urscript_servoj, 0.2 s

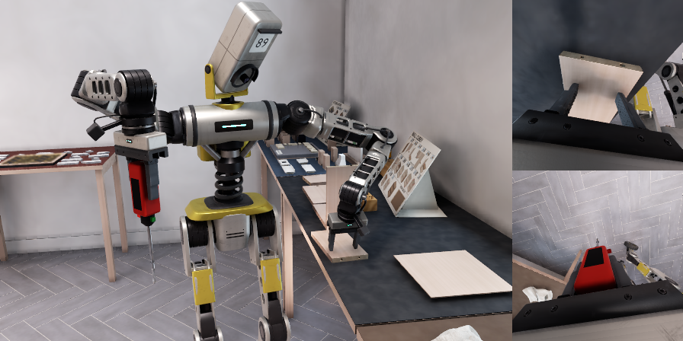R joints 125 35 -123 64 -60 93 78, 536 -287 1169, 0 0 -100, -83 -56 0, 42. L joints 34 71 -69 120 72 -87 40, 230 308 831, -34 5 -94, -14 -99 0, 68. Torso joints 466. Base. Camera 1438 -305 1432, -93 26 -25, 28 96 -3
servoj([2.1792, 0.6075, -2.1531, 1.1253, -1.0438, 1.6147, 1.3621]) # right
rq_move(158) # right
servoj([0.5927, 1.2363, -1.2006, 2.0997, 1.2511, -1.5133, 0.7067]) # left
rq_move(96) # left
set_torso([0.466])
set_base([0.000, 0.000, 0.0000])

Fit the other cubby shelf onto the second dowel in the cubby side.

servoj([2.1780, 0.5976, -2.1513, 1.1110, -1.0411, 1.6221, 1.3589]) # right
rq_move(181) # right
servoj([0.5761, 1.1402, -1.2344, 2.1010, 1.1846, -1.5324, 0.7927]) # left
rq_move(93) # left
set_torso([0.464])
